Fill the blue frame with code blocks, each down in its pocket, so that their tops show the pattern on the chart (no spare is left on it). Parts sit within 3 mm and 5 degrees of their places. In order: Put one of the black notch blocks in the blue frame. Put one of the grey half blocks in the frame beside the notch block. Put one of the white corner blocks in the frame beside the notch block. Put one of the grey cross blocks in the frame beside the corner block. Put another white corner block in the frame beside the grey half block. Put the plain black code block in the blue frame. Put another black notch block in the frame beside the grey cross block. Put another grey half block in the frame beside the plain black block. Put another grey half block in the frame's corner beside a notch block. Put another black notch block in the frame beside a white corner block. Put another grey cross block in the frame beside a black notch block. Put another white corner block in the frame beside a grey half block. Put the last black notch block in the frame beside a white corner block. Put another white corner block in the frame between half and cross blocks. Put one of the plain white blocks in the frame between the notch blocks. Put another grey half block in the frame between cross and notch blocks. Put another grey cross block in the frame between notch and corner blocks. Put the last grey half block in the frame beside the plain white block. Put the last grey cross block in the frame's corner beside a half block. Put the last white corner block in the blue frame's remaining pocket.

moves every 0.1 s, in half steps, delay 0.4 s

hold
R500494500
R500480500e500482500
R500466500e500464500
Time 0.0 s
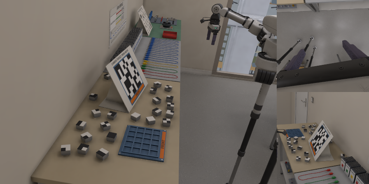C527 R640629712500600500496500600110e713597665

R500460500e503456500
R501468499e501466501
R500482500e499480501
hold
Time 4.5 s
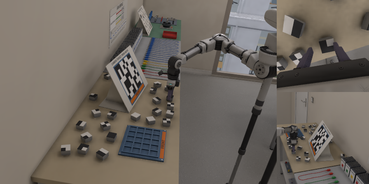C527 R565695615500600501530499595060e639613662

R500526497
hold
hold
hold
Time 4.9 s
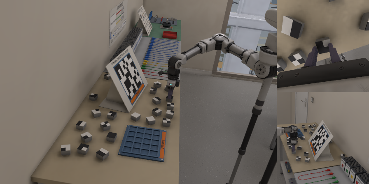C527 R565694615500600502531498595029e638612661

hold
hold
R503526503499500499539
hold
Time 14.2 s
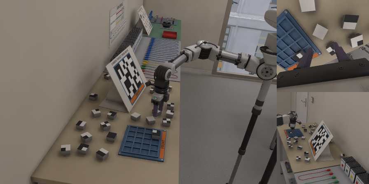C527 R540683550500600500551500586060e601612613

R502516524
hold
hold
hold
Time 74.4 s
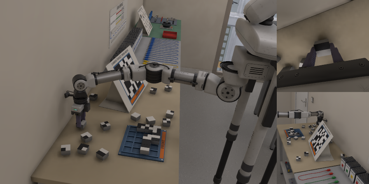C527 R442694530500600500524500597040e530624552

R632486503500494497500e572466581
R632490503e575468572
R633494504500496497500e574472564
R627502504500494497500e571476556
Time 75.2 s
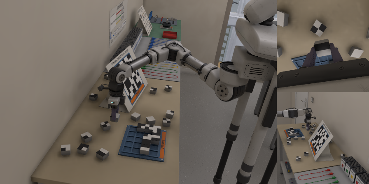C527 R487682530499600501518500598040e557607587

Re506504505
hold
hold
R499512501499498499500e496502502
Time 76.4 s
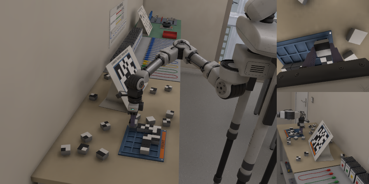C527 R507691531501600500514500599040e567608595

R499510501
hold
hold
hold
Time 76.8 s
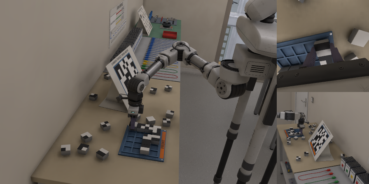C527 R508694531500600500514500599040e567610596

hold
hold
hold
R501476501500500500505e506480500
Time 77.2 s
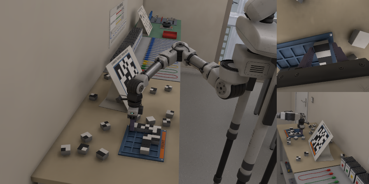C527 R507696531501600500514500599055e566611596

R505454513
R516446553500502500500
R529456595500506500500e583474540
R535468623500506500500e603478545
R537478627500506500500e606484539
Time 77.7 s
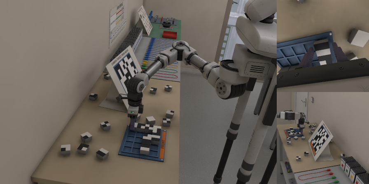C527 R508693532500600500514500599055e567610596

R538488629e604492532
R537492630500506500500e598494523
R537494630500506500500e588498517
R536494629500506500500e584500513
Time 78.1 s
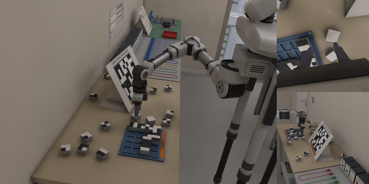C527 R513684551500600500517500599060e582604602

R537496627500504500500e577504509
R537498630501506499500e567506505
R537500630501506499500e555506502
R536502629501506501500e548510501
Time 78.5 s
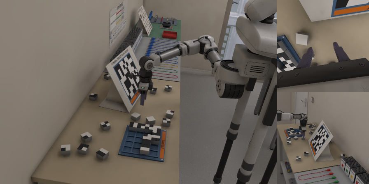C527 R521682578500600500521500598060e602603607

R536504629501506501500e542512501
R536506629e531516502
R534510622500504500500e520518502
R531512611500504500500e511522502
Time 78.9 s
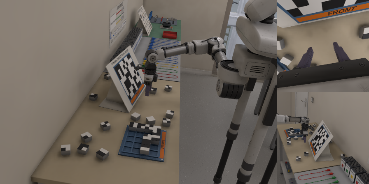C527 R529682604500600500524500597060e617604608

R524516583501504501500e506520503
R515516552503504500500e501512501
R507510525
R500504508
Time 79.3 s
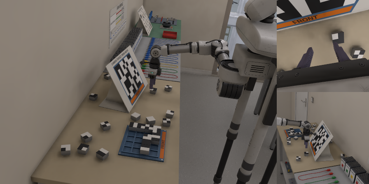C527 R537684630500600499528501596060e623607609

hold
hold
R501522501
R502544504
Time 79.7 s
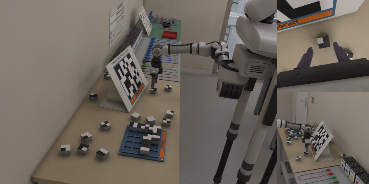C527 R540686639500600500530500596060e624610609

R500556503
R499548501500500500460e492522503
R500532500500500500460
R500514500500500500460
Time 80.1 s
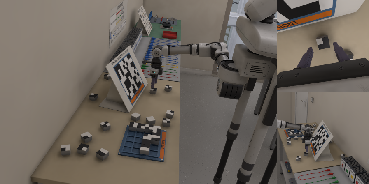C527 R540689640500600500530500596060e624611609

R500504500500500500460
R500500500500500500460
hold
hold
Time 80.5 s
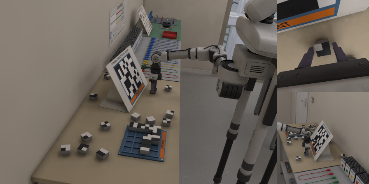C527 R540698640500600500530500596049e623616610

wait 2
R498476496
R498454485
R489446441500498500500e510464495
R482454396500496500500e508458494
R476466368500494500500e500462494
R475476362499494499500e490470496
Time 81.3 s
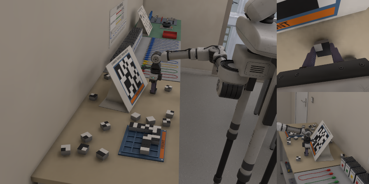C527 R540697640500600500530500596040e623616610

R475484359499494499500e477478498
R475488359e469480498
R475490359500496500500e458484499
R475490359499494499500e445486498
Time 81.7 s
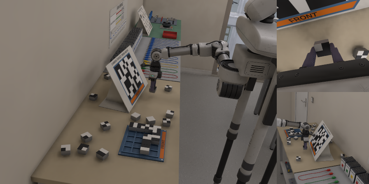C527 R536687622500600501528499596040e624608609

R475492359e435488497
R475496359499496499500e422492493
R474496361499494501500e415494489
R474496361499494501500e405496482
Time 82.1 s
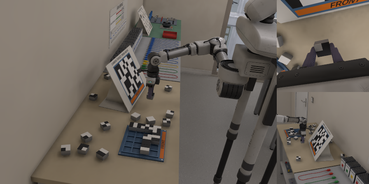C527 R531684594500600501524499597040e618604608

R475498362500496500500e399494477
R475500362500496500500e388500467
R474500361500494500500e384502457
R474502364e384508449
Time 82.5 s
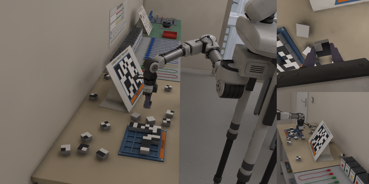C527 R526682565500600501521499598040e603601607

R476506371499496501500e390510442
R478510383499496501500e402510438
R484514411e426510447
R489514441500498500500e451508462
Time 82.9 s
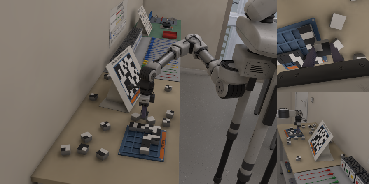C527 R520682537500600501517499598040e580601601

R495508473
R498502490
hold
hold
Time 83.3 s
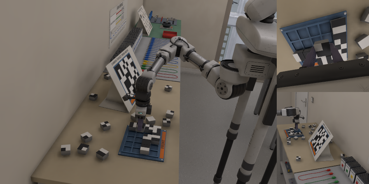C527 R516684513500600501515499599040e559603589

hold
hold
R500500503
hold
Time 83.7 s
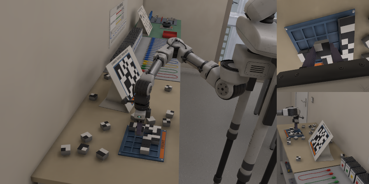C527 R515685509500600500515499599040e556603586

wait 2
R499512501499500499500
R497524500
R497530500
R500532500
R503530500
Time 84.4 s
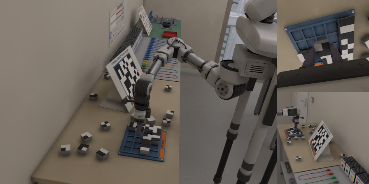C527 R515685509500600501515499599040e556603586

R503528500
R501520499
R500512500497500500515
R501510501499500499500
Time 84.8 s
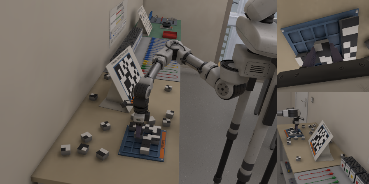C527 R515691510501600500515500599040e555607587

hold
hold
hold
hold
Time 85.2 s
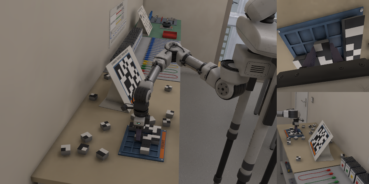C527 R515695509500600499514501599040e555610587

hold
hold
hold
R499478501500500500505e503480497
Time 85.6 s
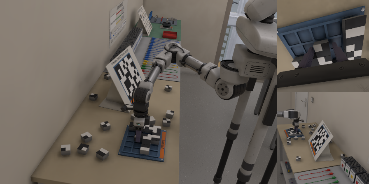C527 R515696509501600499514501599055e555610587

R493456504500504500500
R464440518501522501500
R430444534501540501500
R405458546500554500500e498488496
R396476550500560500500e490496490
R393490553501562501500e480500481
R393500553501560501500e475506477
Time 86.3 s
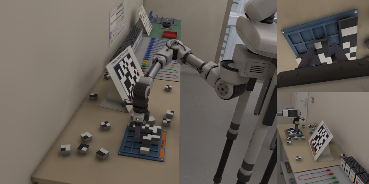C527 R512688511500600499520500598059e556606587

R398508550501558501500e472512474
R410514544501552501500
R433520533501538501500
R457522520500524503500
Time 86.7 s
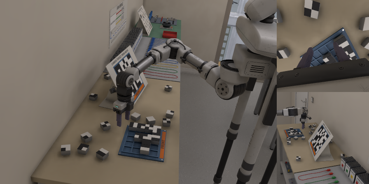C527 R492682521501600500557500582060e554604585

R481516509
hold
R500502500500500500500
hold
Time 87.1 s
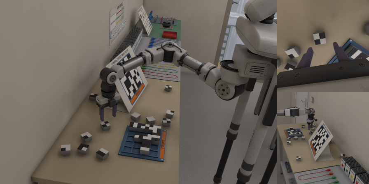C527 R474685531501600500582499557060e548608580

hold
hold
hold
hold
